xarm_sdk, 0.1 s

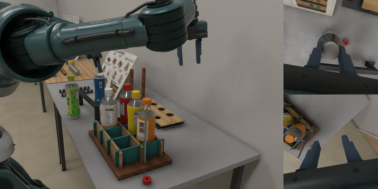R 488 -389 1112, 16 -6 -99, 64 -75 15, 46. L 611 257 946, 24 -9 -97, -34 -94 0, 32. Base. Camera -190 -791 1262, 70 63 -33, 67 -74 2
right.set_servo_cartesian([488.1, -388.7, 1112.1, 171.3, -4.7, 41.3])
right.set_gripper_position(354)
left.set_servo_cartesian([611.4, 257.0, 945.8, 179.9, -14.6, -19.6])
left.set_gripper_position(244)
base.move(0.0, 0.0, 0.0)

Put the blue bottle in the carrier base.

left.set_servo_cartesian([611.6, 257.2, 945.8, 179.8, -14.7, -19.6])
left.set_gripper_position(0)
base.move(-0.2, 0.0, 0.0)
